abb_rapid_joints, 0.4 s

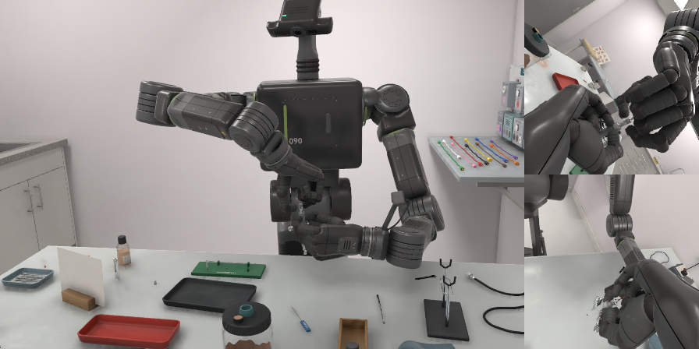R joints 102 26 -104 79 141 -75 -80, 439 -42 187, -4 2 -100, -55 83 4, 7, tips 17 31 106, 19 63 108, 7 43 69, -10 41 60, -21 40 55. L joints 33 10 -27 74 118 -72 15, 434 -49 172, -67 -72 18, -73 68 0, 0, tips 18 -35 106, 19 -55 108, 7 -45 63, -10 -43 56, -22 -42 51. Torso joints 369. Base. Camera 1378 -68 502, -97 -5 -24, -4 100 -4
T_ROB_R: MoveAbsJ [102.1,25.6,-104.0,78.7,141.3,-74.7,-79.7], vmax, fine, tool0;
T_ROB_R: g_MoveTo 6.6;
T_ROB_R: Set_thumb [17.0,31.1,106.4];
T_ROB_R: Set_index [18.7,62.6,107.8];
T_ROB_R: Set_middle [6.9,42.8,69.3];
T_ROB_R: Set_ring [-9.8,40.9,60.4];
T_ROB_R: Set_little [-21.5,39.6,54.9];
T_ROB_L: MoveAbsJ [33.2,9.9,-26.8,74.2,117.6,-71.6,14.5], vmax, fine, tool0;
T_ROB_L: g_MoveTo 0.0;
T_ROB_L: Set_thumb [18.5,-35.1,106.2];
T_ROB_L: Set_index [18.8,-54.7,107.8];
T_ROB_L: Set_middle [6.6,-45.3,62.9];
T_ROB_L: Set_ring [-10.0,-42.7,55.9];
T_ROB_L: Set_little [-22.0,-41.6,50.5];
Set_torso [369.0];
Set_base [0.0,0.0,0.0];

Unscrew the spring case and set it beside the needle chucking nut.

T_ROB_R: MoveAbsJ [119.0,34.1,-122.9,104.0,128.3,-33.0,-27.3], vmax, fine, tool0;
T_ROB_R: g_MoveTo 6.5;
T_ROB_R: Set_thumb [17.1,31.0,106.0];
T_ROB_R: Set_index [18.4,62.9,107.8];
T_ROB_R: Set_middle [6.1,43.6,73.9];
T_ROB_R: Set_ring [-9.8,40.8,63.5];
T_ROB_R: Set_little [-21.3,39.2,58.1];
T_ROB_L: MoveAbsJ [33.3,9.9,-26.8,74.1,117.6,-71.7,14.5], vmax, fine, tool0;
T_ROB_L: Set_thumb [20.6,-55.3,94.2];
T_ROB_L: Set_index [24.1,-33.5,89.8];
T_ROB_L: Set_middle [6.6,-45.4,63.0];
T_ROB_L: Set_ring [-10.5,-42.2,56.5];
T_ROB_L: Set_little [-21.5,-41.6,50.9];
